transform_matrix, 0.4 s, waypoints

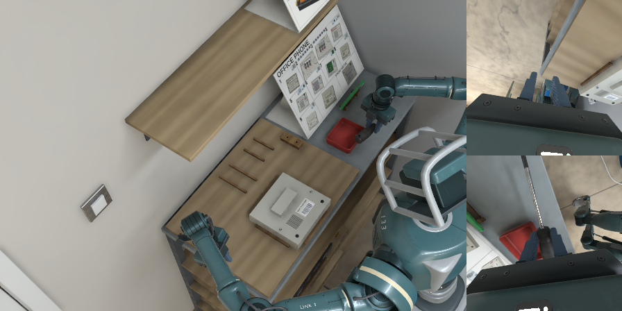R 357 -399 79, 3 5 -100, -98 21 -2, 26. L 461 336 149, -33 -6 -94, 16 -99 0, 30. Base. Camera -26 770 1639, 38 -42 -82, -81 -59 -8
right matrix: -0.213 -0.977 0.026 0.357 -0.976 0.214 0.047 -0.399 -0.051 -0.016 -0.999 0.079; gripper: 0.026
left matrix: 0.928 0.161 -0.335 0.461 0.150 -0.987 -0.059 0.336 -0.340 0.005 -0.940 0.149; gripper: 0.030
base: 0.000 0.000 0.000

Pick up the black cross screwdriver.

right matrix: -0.671 -0.740 0.039 0.366 -0.739 0.673 0.042 -0.288 -0.058 0.000 -0.998 0.084; gripper: 0.001
left matrix: 0.928 0.162 -0.335 0.461 0.150 -0.987 -0.060 0.336 -0.340 0.005 -0.940 0.148
